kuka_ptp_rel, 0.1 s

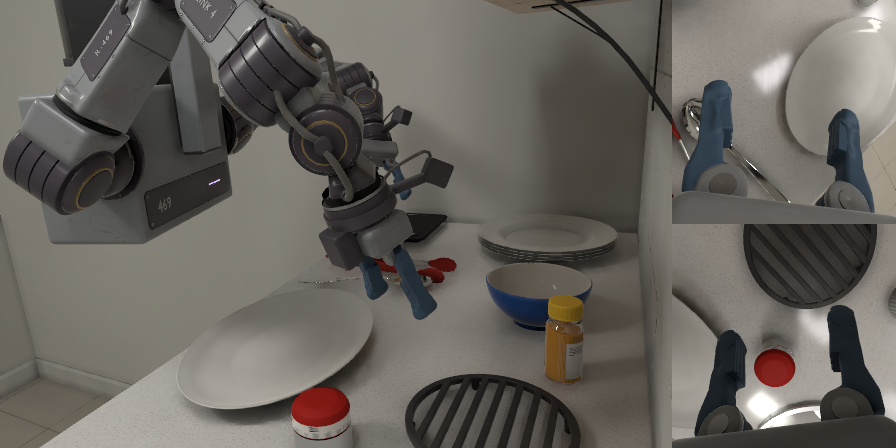R joints 143 -11 -33 108 -48 -21 141, 431 -254 170, 28 20 -94, 71 -70 6, 61. L joints 134 58 52 128 31 -18 113, 361 115 197, 22 -66 -72, -85 -49 19, 72. Torso joints 547. Base. Camera 499 -743 382, -24 93 -26, 97 23 -8

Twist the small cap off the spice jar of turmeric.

R: PTP_REL {A1 -1.21, A2 1.13, A3 3.73, A4 -3.49, A5 3.33, A6 -0.70, A7 2.95}
L: PTP_REL {A1 -3.14, A2 0.25, A3 -0.31, A4 0.19, A5 -4.42, A6 1.67, A7 -4.01}
